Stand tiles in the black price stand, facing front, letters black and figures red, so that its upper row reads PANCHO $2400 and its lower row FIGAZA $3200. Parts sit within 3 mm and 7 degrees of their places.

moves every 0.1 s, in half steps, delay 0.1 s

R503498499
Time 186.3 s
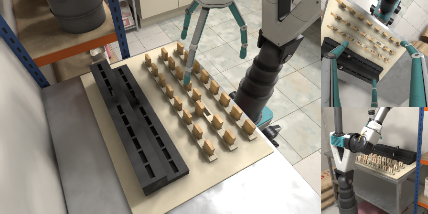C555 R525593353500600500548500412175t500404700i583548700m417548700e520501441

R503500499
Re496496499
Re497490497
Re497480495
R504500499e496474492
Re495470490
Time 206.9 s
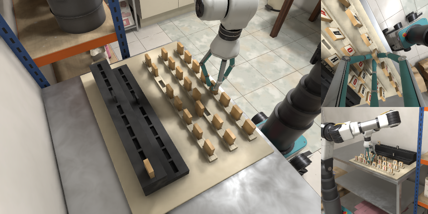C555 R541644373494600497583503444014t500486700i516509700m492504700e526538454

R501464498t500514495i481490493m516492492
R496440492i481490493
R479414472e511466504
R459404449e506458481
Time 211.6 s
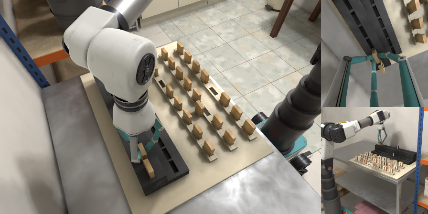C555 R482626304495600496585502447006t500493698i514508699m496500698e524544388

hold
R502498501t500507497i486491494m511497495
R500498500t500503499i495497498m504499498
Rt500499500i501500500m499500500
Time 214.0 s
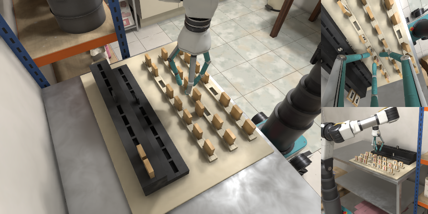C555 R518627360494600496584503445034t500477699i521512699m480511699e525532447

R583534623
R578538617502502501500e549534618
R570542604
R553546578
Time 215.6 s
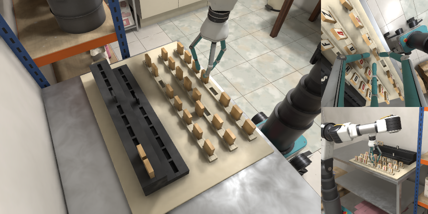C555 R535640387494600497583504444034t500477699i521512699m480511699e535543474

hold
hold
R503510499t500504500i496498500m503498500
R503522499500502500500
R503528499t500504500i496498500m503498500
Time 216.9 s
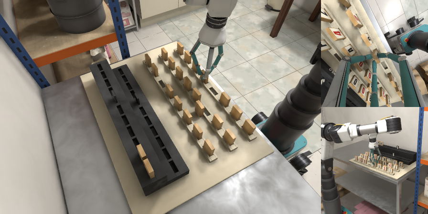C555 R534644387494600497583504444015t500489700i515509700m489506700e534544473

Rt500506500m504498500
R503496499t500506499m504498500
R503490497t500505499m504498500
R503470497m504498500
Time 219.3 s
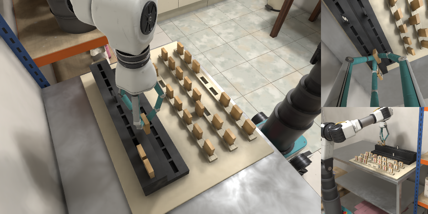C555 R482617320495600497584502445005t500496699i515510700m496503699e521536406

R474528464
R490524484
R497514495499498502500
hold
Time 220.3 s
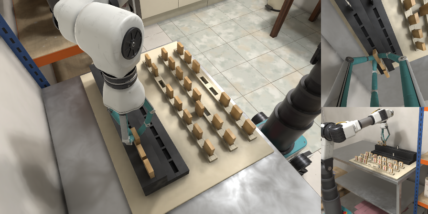C555 R477622314494600497584503446005t500496699i515510700m496503699e522541396

R502510501
R502512501
R503514499
R503514499
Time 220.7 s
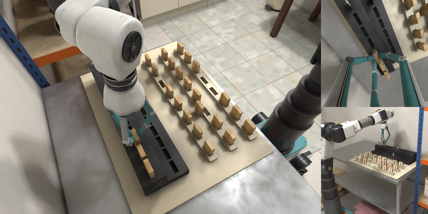C555 R477624314494600497584503446005t500496699i515510700m496503699e522542396

R504514499
R504512499
R504510499
hold
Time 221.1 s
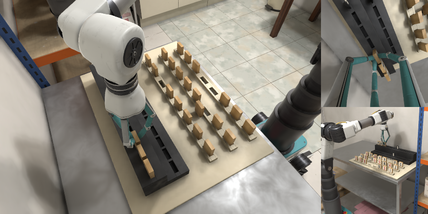C555 R477626314494600497584503446005t500496699i515510700m496503699e522543396

hold
hold
R503500499t500507497i490494496m509495496
R501500498t500501500i499499500m501500500
Rt500499500i501501500m499501500
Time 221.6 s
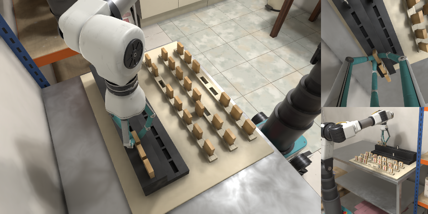C555 R477627314494600497584503446006t500496699i515509700m496503699e522544396

Rt500499500i501501500m499501500
R503496499t500498500i501501500m499501500
R502490501t500498500i501501500m498501500
R504470501t500488500i506503500m492504500
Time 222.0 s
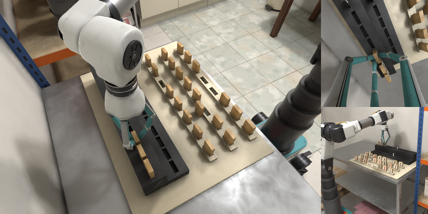C555 R476627314494600497584503446011t500494699i518511700m494504699e522544395

R503448509t500484500i510505499m487507500
R504434533i507504499
R505434564i502501500
R506456599i498499500
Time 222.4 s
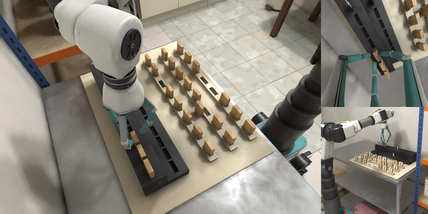C555 R476621315494600497584503446036t500478699i526515699m482511699e522541397

R508480626500502500500i496498500e487472626
R508504641i496498500
R510520648i496497500
R510526648
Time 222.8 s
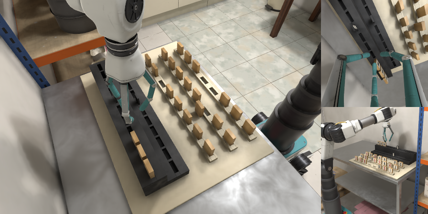C555 R477617332494600496584503445036t500477699i523514699m480511699e520536415

R509530650
R509530650
R510530648
R510530648
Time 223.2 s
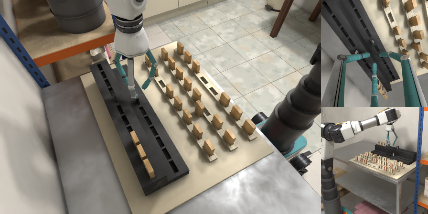C555 R478621355494600496584503445034t500477699i520511699m480511699e521537437

R510530648e535524627
R508530647e541526622
R508530647e548528620
R508532647502502501500e554528616
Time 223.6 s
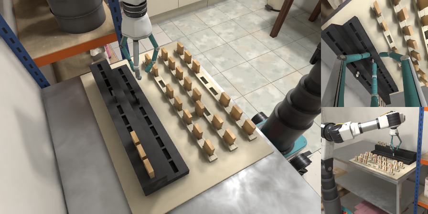C555 R479626377494600496584503445034t500477699i520511699m480511699e527540458

R508536647
R508538639
R509544624
R507546590
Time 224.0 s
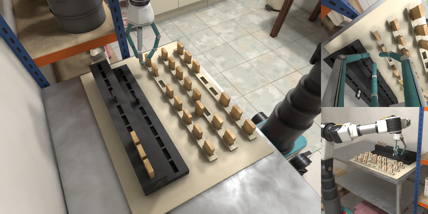C555 R480632400493600496583503444034t500477699i520511699m480511699e535544475

R505546556
R504534527
hold
hold
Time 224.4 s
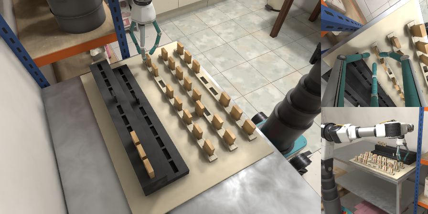C555 R481639412494600497583503445034t500477699i520511699m480511699e540549482

hold
hold
R502512501t500502500i498499500m502499500
R504522501t500504500i496498500m504498500
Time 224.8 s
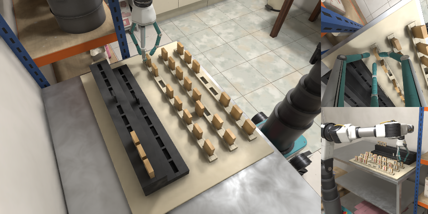C555 R481640412494600497583504444034t500477699i520511699m480511699e541549483

R504526501t500504500i496498500
R504522501t500504500i496498500m503498500
R503512499t500504500i496498500m503498500
R501504498t500504500i496498500m503498500
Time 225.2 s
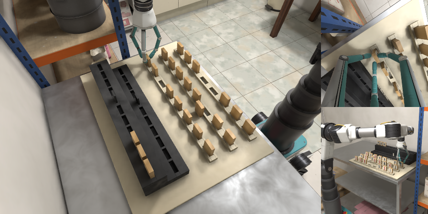C555 R481644413494600497583504444023t500482699i515509699m485509699e540550482

Rt500504500i496498500m503498500
Rt500504500i501500500m503498500
R501498498t500505500m504498500
R501498498t500505500m504498500
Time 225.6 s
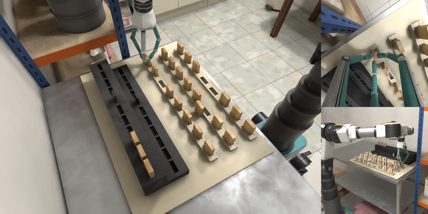C555 R481645413494600497583504444016t500487699i515508700m488507699e540551482

Rt500499500i499500500m504498500
Ri499500500m504498500
R503494499m504498500
R503488499m505498500
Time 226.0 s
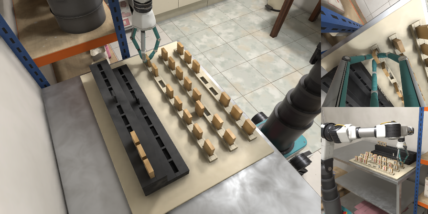C555 R480645413494600497583504444014t500487700i516509700m492504700e540551482

R503464497t500501500m501500500
R502438492t500506498i492495497m507497497
R500408473t500511496i485491494m513493494e497470491
R498390447t500512495i481489493m517491492e482458469
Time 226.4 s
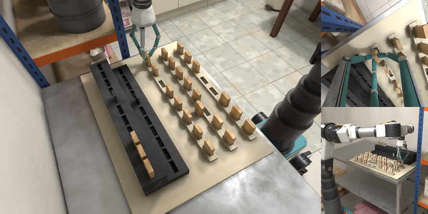C555 R480640412494600497583504444009t500491698i515508700m494501699e540550482

R495396410i481490493m515494493
R494414381t500510497m515494493
R492440359
R491460348
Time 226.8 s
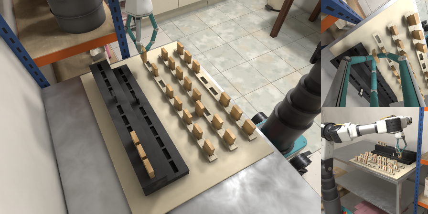C555 R479625399494600497583504444006t500493698i514508699m496500698e536543475

R491472342498500499500e445470376
R492478340i482489493m516495494
R492480340
R492482340
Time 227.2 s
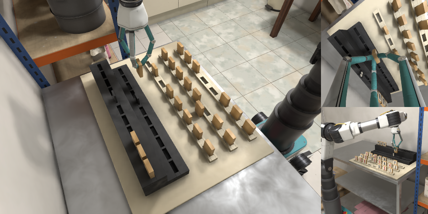C555 R477621376494600497583503444006t500493698i514508699m496500698e527538457

R490480339
R492480340498498499500
R492482340
R491484342
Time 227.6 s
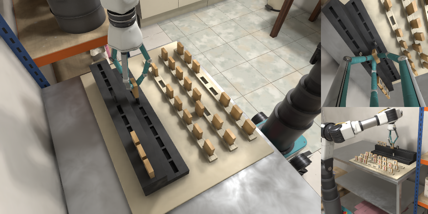C555 R474618351495600497583503445006t500493698i514508699m496500698e521536435

R492494353
R493504370
R496520406
R499530443
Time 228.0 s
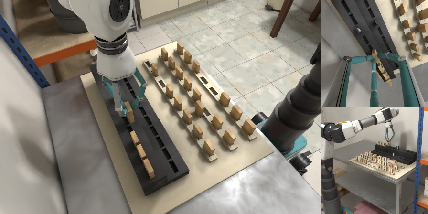C555 R472618329495600496584502445006t500493698i514508699m496500698e520538412

R502526473
R503516490
Ri482488493m516496494
hold
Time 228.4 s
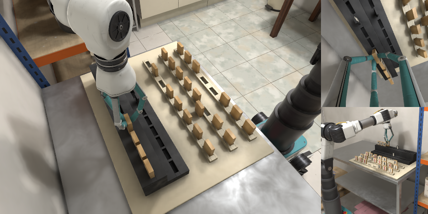C555 R472622324495600496583502445006t500493698i514508699m496500698e520541405

R503498499499500502500
Ri481491493m515493493
hold
hold
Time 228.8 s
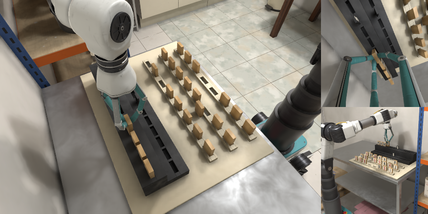C555 R472622324494600496584502445006t500493698i515508699m496501698e520541405

R504500499i482490493
R504504499501500498500i482489493
R506510500
R504512499
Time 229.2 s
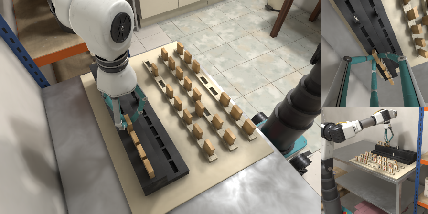C555 R472622324495600496583502445006t500493698i515508699m496501698e520541405

R504512499
R503512499
R504514499
R504514499
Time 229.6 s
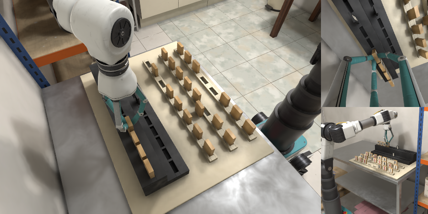C555 R472625324495600496584502445006t500493698i515508699m496501698e520542405

R504512499
hold
hold
hold
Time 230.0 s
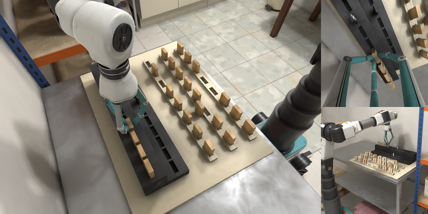C555 R472627324495600496584502445006t500493698i515508699m496501698e520543405

R503498499
hold
hold
Rt500505498i490494496m509497496
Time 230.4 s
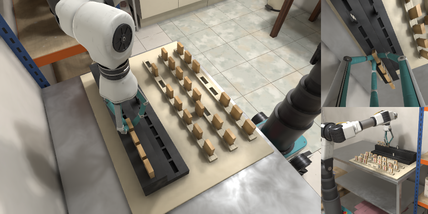C555 R472627324495600496584502445006t500493698i515508699m496501698e520544404

R501498498t500501500i499499500m501500500
Rt500499500i501500500m499500500
Rt500498500i501501500m499501500
Rt500498500i501501500m498501500
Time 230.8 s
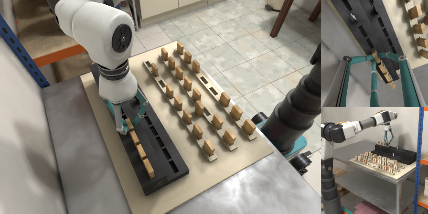C555 R472627324495600496584502445009t500492698i517509700m494501699e520544404

R504492501t500498500i502501500m498501500
R504472501t500491500i506503499m490507500
R507452504t500488501i507504499m487509500
R517440520t500490501i504503500e503466524
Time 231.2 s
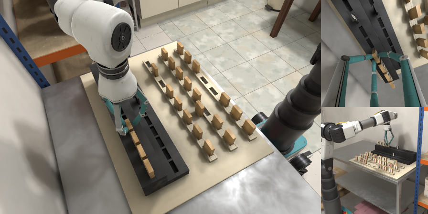C555 R472625324495600496584502445023t500484698i521511699m488506699e520543404

R529442541t500495501i500501500e500462552
R545464571i497499501m498502501e497464587
R558490594i497499500e497474615
R569518608502500501500i498499500
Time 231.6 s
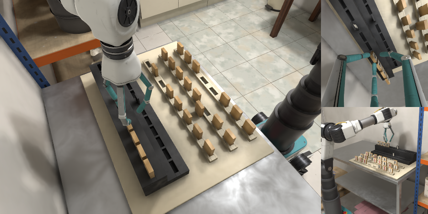C555 R476618330495600496583502445035t500477699i522513700m479512699e520537411

R573536613
R576546612
R574548612
R574550612
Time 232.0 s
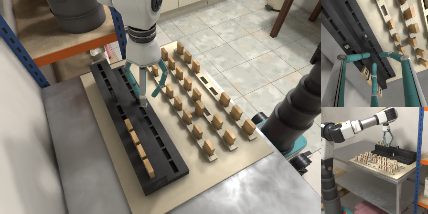C555 R486623347494600496583503445035t500477699i521512700m479512700e521535431

R572552611
R568556603
R560558590500502500500e523522587
R545556565e517520560
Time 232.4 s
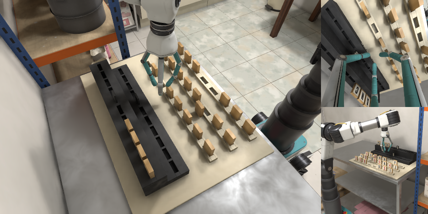C555 R497632364494600496583503445035t500477699i521512700m479512700e524538449

R530550539e509518537
R517534518502500501500
R508520507
hold
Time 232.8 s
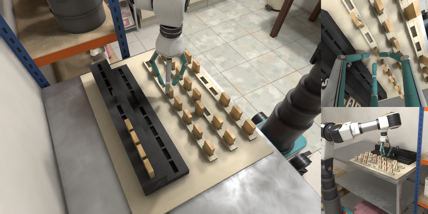C555 R501639371494600497583503444035t500477699i521512700m479512700e526541456

hold
hold
hold
R503510499t500502500i498498500m503498500
R503522499500502500500t500504500i496497500m505497500
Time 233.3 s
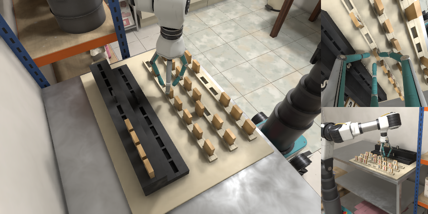C555 R501640371494600497583504445034t500477699i520512700m479512700e526541456

R503526499t500504500i496498500m505497500
R503522499t500504500i495498500m505497500
R501512498t500504500i496498500m505497500
Rt500504500i496497500m505497500
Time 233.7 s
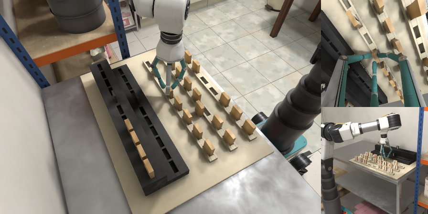C555 R501644371494600497583504444021t500483699i515509700m486508700e525543455

Rt500504500i496497500m505497500
R501498498t500504500i499500500m505497500
R499498497t500505500i500500499m500500499
Rt500505500
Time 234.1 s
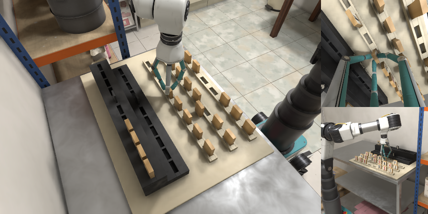C555 R501644371494600497583504444014t500487699i514508700m490504700e525543455

Rt500505500
Rt500505500i499500500m500501500
R503494499t500506500i499500500
R503488499t500502499i497498499m502499500
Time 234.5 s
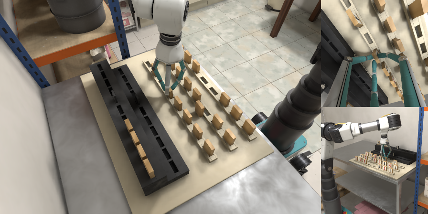C555 R501644371494600497583504444013t500493700i516510700m489506699e525543455

R501468498t500506497i489493496m508495497
R496442492t500510495i482488493m514492494
R481418475t500512495i481488492m514492494
R463402452
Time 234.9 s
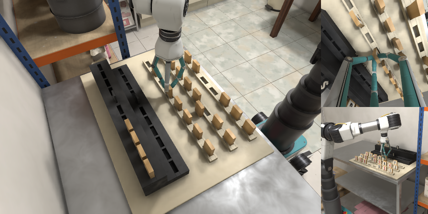C555 R500640370494600497583504444006t500495699i514510699m494502697e525542455

R441408429500498500500
R424418409i483487493e480472410
R415434398e478478390
R409444391
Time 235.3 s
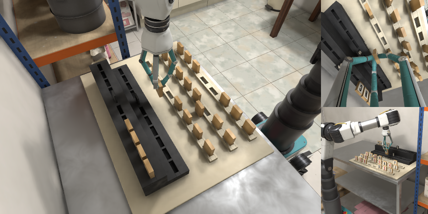C555 R491627360494600497583503444006t500495698i514510699m495502697e523537447

R407452389
R407458391497498501500
R414470399
R427484412
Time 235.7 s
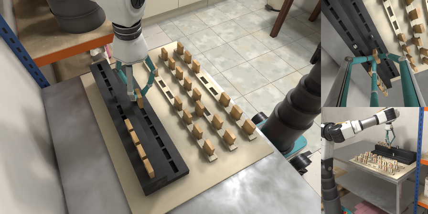C555 R476620344495600497583503445006t500495698i514510699m495502697e520536428

R450504438
R472520464499500502500
R488522486
hold
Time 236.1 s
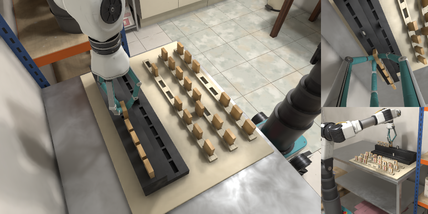C555 R468620334495600496584502445006t500495698i514510699m495502697e520539413

R501504498
R503500499
hold
hold
Rt500510496i483486492
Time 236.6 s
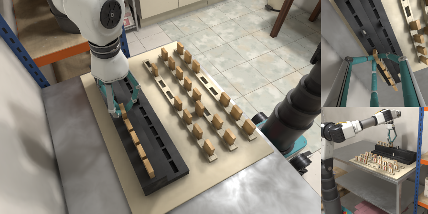C555 R467622334494600496584503445006t500495698i514510699m495502697e519540412

hold
hold
hold
R504500499500498500500
R504504499500492500500
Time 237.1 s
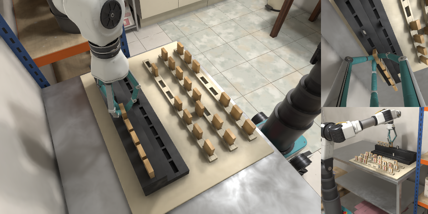C555 R467622334494600496584503445006t500495699i514509699m495502697e519540412

R503508499500490500500
R502510501
R502512501
R503512499500498500500
